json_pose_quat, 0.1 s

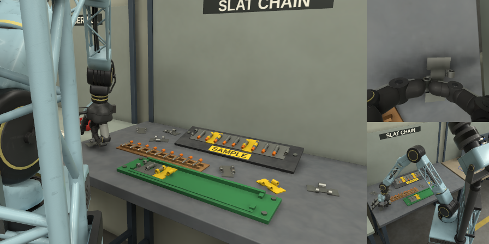R 709 -80 22, 19 10 -98, 87 45 21, 4, tips 0 -16 159, 30 105 172, 0 11 161, -30 105 172. Camera -375 -205 394, 95 -19 -26, -19 -98 2
{"arm": {"position": [0.709, -0.080, 0.022], "rotation": [0.055, 0.517, 0.849, 0.090], "gripper": 0.004, "thumb": [0.000, -0.016, 0.159], "index": [0.030, 0.105, 0.172], "middle": [0.000, 0.011, 0.161], "ring": [-0.030, 0.105, 0.172]}}

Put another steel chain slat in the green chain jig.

{"arm": {"position": [0.695, -0.092, 0.050], "rotation": [0.056, 0.517, 0.849, 0.091], "gripper": 0.000, "thumb": [0.000, 0.000, 0.148], "index": [0.030, 0.100, 0.174], "middle": [0.000, -0.013, 0.143], "ring": [-0.030, 0.100, 0.174]}}
